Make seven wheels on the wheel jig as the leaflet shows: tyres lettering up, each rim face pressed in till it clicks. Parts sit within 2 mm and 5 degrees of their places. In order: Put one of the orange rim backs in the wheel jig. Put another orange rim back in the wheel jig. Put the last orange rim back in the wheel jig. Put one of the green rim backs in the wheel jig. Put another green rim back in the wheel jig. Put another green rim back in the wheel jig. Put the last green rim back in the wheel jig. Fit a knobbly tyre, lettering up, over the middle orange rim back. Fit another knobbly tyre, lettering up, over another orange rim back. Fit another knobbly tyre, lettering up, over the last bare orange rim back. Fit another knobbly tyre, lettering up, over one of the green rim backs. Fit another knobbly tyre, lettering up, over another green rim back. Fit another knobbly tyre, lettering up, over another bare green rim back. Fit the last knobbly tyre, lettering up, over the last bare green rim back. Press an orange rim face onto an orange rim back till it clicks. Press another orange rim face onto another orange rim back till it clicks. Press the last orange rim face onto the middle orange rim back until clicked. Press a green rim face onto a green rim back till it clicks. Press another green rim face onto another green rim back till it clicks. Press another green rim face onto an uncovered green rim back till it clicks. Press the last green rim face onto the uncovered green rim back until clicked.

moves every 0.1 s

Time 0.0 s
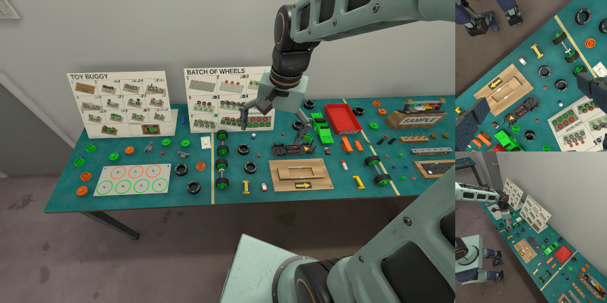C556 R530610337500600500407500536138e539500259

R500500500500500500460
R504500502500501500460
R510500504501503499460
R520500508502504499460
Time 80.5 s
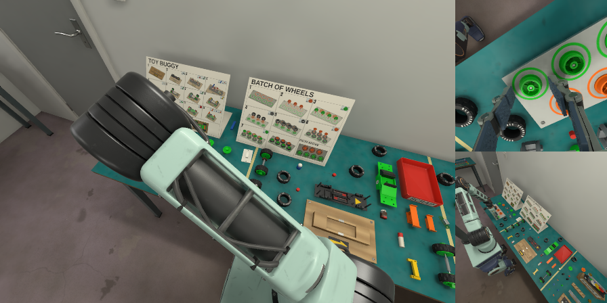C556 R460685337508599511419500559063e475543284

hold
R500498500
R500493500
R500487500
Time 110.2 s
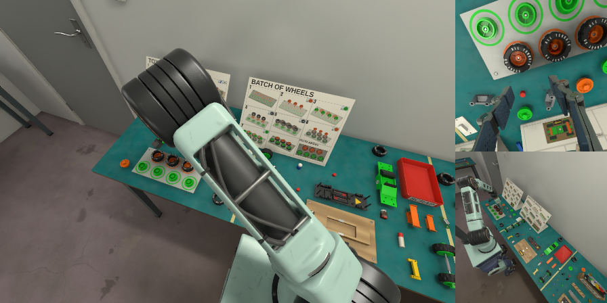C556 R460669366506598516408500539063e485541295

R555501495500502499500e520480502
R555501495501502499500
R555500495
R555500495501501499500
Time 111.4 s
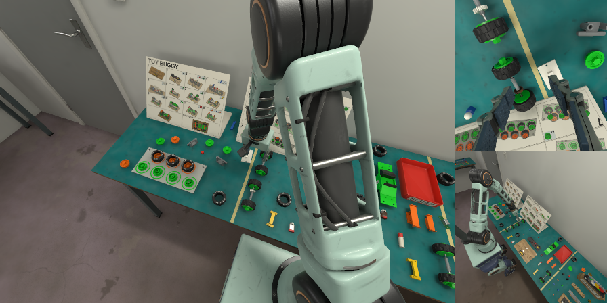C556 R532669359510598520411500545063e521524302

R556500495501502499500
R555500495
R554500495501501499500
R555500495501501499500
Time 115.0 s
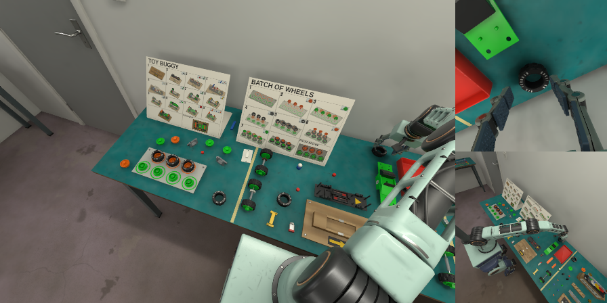C556 R677681376520594527419500559066e610574300

R498507507
R500509504
R500514502501500500500
R499514501
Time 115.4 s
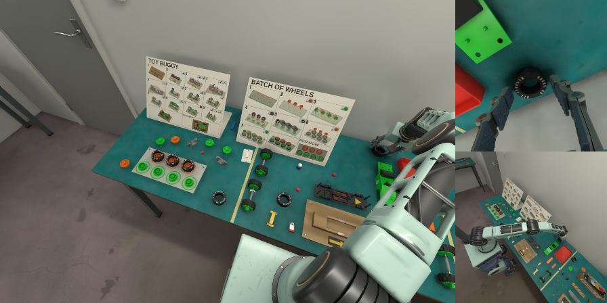C556 R677686378520594528419500559066e609579301

R500507500
hold
hold
R500499500500500500480
hold
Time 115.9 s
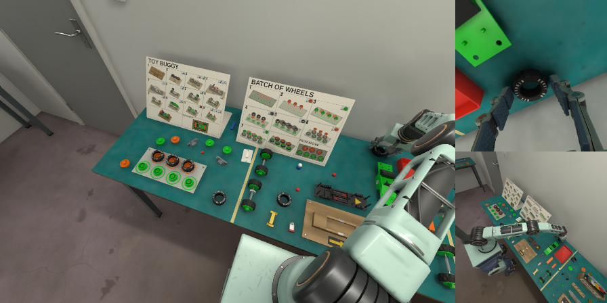C556 R677687378520594528419500559064e609580301

R500500500
hold
hold
hold
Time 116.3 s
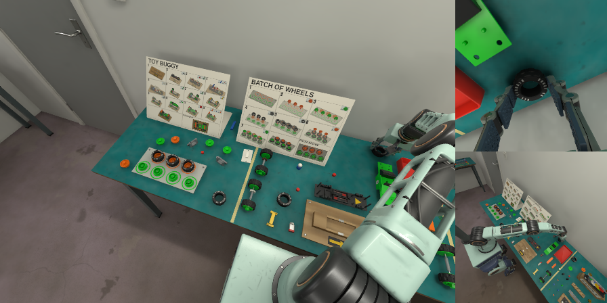C556 R677687378520594528419500559054e609580301

R500499500
R500494500
R500486500
R500474499500499500500
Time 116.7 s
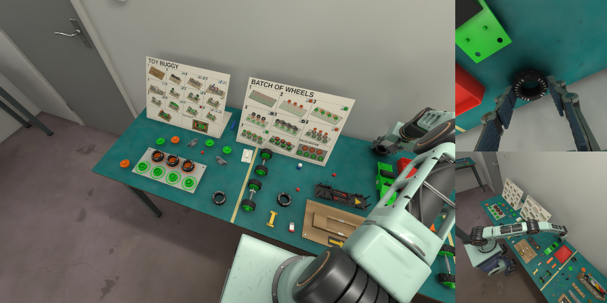C556 R677684378520594528419500559054e609577301

R498466496500498500500
R494464484500497500500
R489469470e501448475
R484481458499497501500
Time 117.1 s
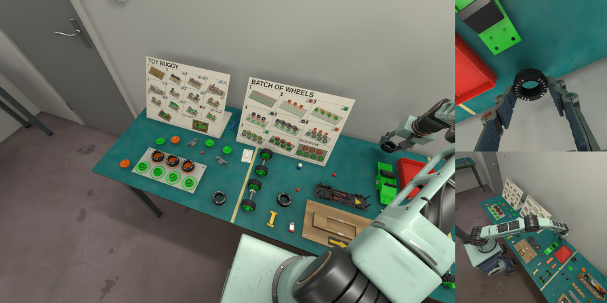C556 R674670371520594529417500556054e609559295

R480494452499497501500
R472501456499497501500
R464501464499497501500
R455501478499498501500
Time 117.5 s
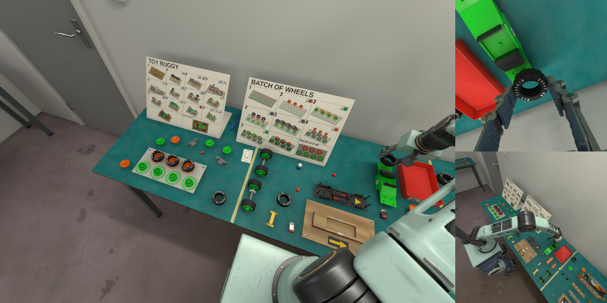C556 R662668352518594530415500552054e607542283

R449501492499498501500
R446501500499497500500
R445501502499497500500
R445500502500497501500
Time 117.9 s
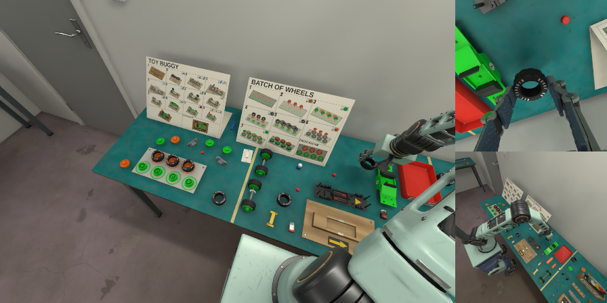C556 R639668350517594530413500549054e596532286

R445500502500498501500
R445501502499498501500
R445501503499497500500
R446500503500497500500
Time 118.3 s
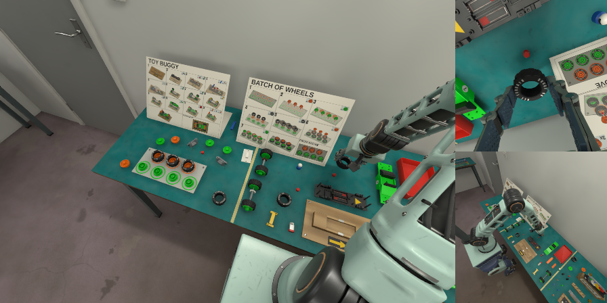C556 R615668351516594531411500546054e583525292

R445500502500497501500
R445500502499497501500
R444501502499497500500
R444500502500498500500
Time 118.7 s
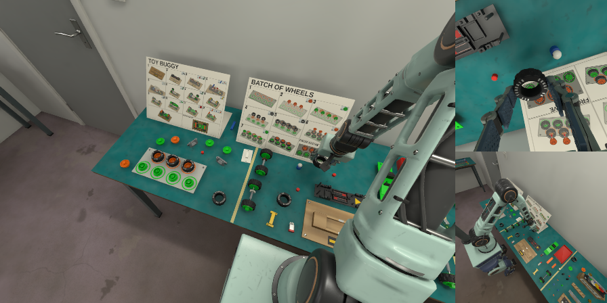C556 R591668352514594531409500542054e566521298

R445500501500498500500
R445500502500497501500
R444501502500497501500
R445501502499497500500
